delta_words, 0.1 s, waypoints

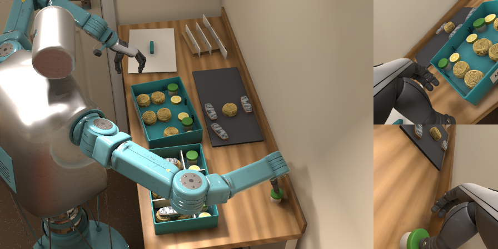R 293 1335 1051, 22 97 -4, 11 2 99, 51, tips 13 13 124, 21 79 125, 4 79 125. L -213 1268 1536, 0 100 0, -99 0 -14, 63, tips 15 -8 125, 21 -86 125, 4 -86 125. Base. Camera 1386, 0 71 70, 100 0 0

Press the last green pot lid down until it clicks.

R right 2 down 2 tipaway 1 close 2t504501501i500500500m500500500 L right 3 tipaway 0 open 1t500500500i500500500m500500500 B500500500
